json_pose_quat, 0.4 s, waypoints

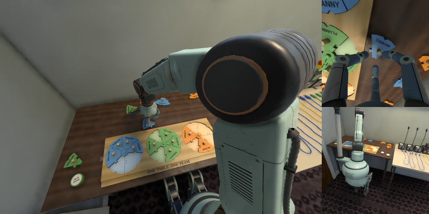R 420 178 839, -1 0 -100, 97 -25 -1, 38, tips 0 -27 146, 23 14 146, -23 13 146. Base. Head -13 50. Camera 66 193 1367, 63 -14 -76, -22 -98 0
{"arm": {"position": [0.420, 0.178, 0.839], "rotation": [0.001, -0.790, -0.613, 0.004], "gripper": 0.038, "thumb": [0.000, -0.027, 0.146], "index": [0.023, 0.014, 0.146], "middle": [-0.023, 0.013, 0.146]}, "base": [0.000, 0.000, 0.000], "head": [-0.222, 0.865]}

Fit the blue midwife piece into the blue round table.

{"arm": {"position": [0.428, 0.185, 0.839], "rotation": [0.002, -0.805, -0.594, -0.001], "middle": [-0.024, 0.013, 0.146]}}
